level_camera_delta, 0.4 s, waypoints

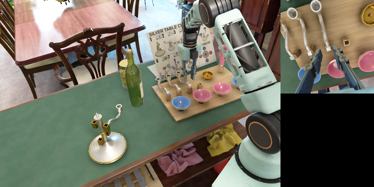R 183 703 930, 1 100 -5, 93 1 36, 32. Base. Camera 819, -7 65 76, 99 10 0

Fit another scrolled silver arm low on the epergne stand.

R502544501500500499500
